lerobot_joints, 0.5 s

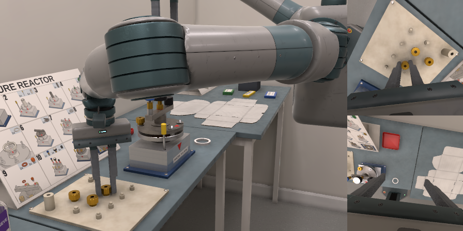R joints 122 25 -95 87 -62 100 -117, 590 -108 369, 0 0 -100, 0 -100 0, 128. L joints 100 67 -112 115 -92 76 1, 512 409 24, 0 0 -100, 72 69 0, 24. Torso joints 630. Base. Camera 42 1028 414, 40 -88 -27, -91 -41 -2
{"right_j1.pos": 121.8, "right_j2.pos": 24.9, "right_j3.pos": -94.8, "right_j4.pos": 87.0, "right_j5.pos": -61.7, "right_j6.pos": 100.0, "right_j7.pos": -116.6, "right_grip.pos": 100, "left_j1.pos": 99.8, "left_j2.pos": 67.5, "left_j3.pos": -112.4, "left_j4.pos": 114.8, "left_j5.pos": -92.5, "left_j6.pos": 76.3, "left_j7.pos": 0.5, "left_grip.pos": 19, "t1.pos": 630.1, "forward.pos": 0.0, "left.pos": 0.0, "turn_left.pos": 0.0}

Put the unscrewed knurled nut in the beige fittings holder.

{"right_j1.pos": 121.8, "right_j2.pos": 24.9, "right_j3.pos": -94.8, "right_j4.pos": 87.0, "right_j5.pos": -61.6, "right_j6.pos": 100.1, "right_j7.pos": -116.6, "right_grip.pos": 100, "left_j1.pos": 99.6, "left_j2.pos": 67.4, "left_j3.pos": -112.5, "left_j4.pos": 114.8, "left_j5.pos": -92.5, "left_j6.pos": 76.2, "left_j7.pos": 0.5, "left_grip.pos": 28, "t1.pos": 629.8, "forward.pos": 0.0, "left.pos": 0.0, "turn_left.pos": 0.0}
